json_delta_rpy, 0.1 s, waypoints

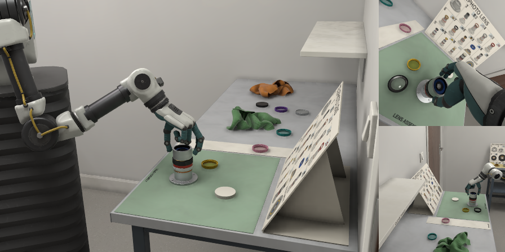R 445 -324 98, -1 -1 -100, 88 -47 0, 62, tips 15 8 124, 24 85 125, 6 85 125, -10 40 64, -22 40 58. Base. Camera 159 -1483 604, 24 91 -34, 96 -27 -3

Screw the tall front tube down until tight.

{"arm": {"position": {"x": 0.1, "y": 0.4, "z": -0.3}, "rotation": {"roll": 0.5, "pitch": -0.4, "yaw": 26.0}, "thumb": {"thumb_x": -0.8, "thumb_y": -1.1, "thumb_z": 0.0}, "index": {"index_x": 0.0, "index_y": -0.6, "index_z": 0.0}, "middle": {"middle_x": -0.1, "middle_y": 0.2, "middle_z": 0.0}, "ring": {"ring_x": 0.0, "ring_y": 0.1, "ring_z": 0.5}, "little": {"little_x": 0.7, "little_y": -0.3, "little_z": 0.0}}, "base": {"forward": 0.0, "left": 0.7, "turn_left": 0.0}}
